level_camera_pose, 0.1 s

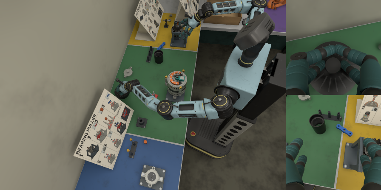R 170 963 1025, -66 75 5, 7 -1 100, 108, tips 19 -62 131, 19 62 131, -19 62 131, -19 -62 131. L -315 1145 676, -61 72 33, 47 0 88, 0, tips 19 8 125, 19 -3 122, -19 -22 130, -19 21 130. Base. Camera 1198, -11 88 47, 99 12 0
R543741506434575505507499600108t500500500i500500500m500500500r500500500 L421786419439572533547500588000t500500500i500500500m500500500r500500500 B500500500

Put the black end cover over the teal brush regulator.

Lt500495497i500510494m500535481r500465481
